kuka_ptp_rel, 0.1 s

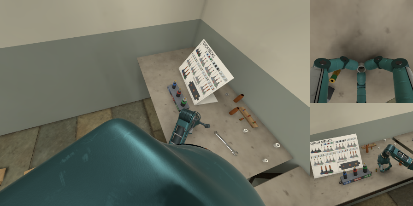R joints -25 1 123 -22 -89 -152, 401 107 9, 0 0 -100, -99 17 0, 16, tips 0 -16 136, 14 8 136, -14 8 136. Torso joints 679. Base. Camera 74 52 709, 34 40 -85, 76 -65 0

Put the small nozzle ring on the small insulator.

PTP_REL {A1 -1.71, A2 1.91, A3 1.97, A4 0.42, A5 -3.31, A6 -2.09}
GRIP(0.6)
SET_thumb({thumb_x 0.0, thumb_y 0.9, thumb_z 0.0})
